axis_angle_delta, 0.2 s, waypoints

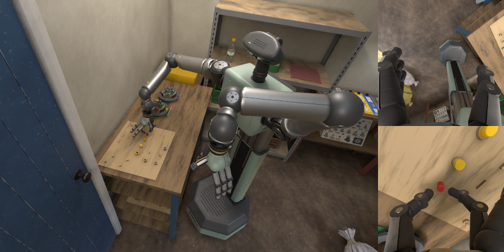R 452 -448 51, 5 0 -100, 100 -4 5, 26, tips 0 -23 145, 23 102 129, 0 21 147, -23 102 129. L 493 265 508, 0 0 -100, 0 -100 0, 126, tips 0 76 145, 23 -74 147, 0 -74 147, -23 -74 147. Base. Camera 809 546 1135, -42 -58 -70, -85 52 8

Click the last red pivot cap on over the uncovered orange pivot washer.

right position: 0.0 0.0 -1.1; rotation: -0.44 -0.78 -0.44 0.1; gripper: 2.6; thumb: 0.0 0.0 0.0; index: 0.0 0.0 0.0; middle: 0.0 0.0 0.0; ring: 0.0 -0.1 0.1
left position: 0.0 0.0 0.0
base: 0.0 0.0 0.0
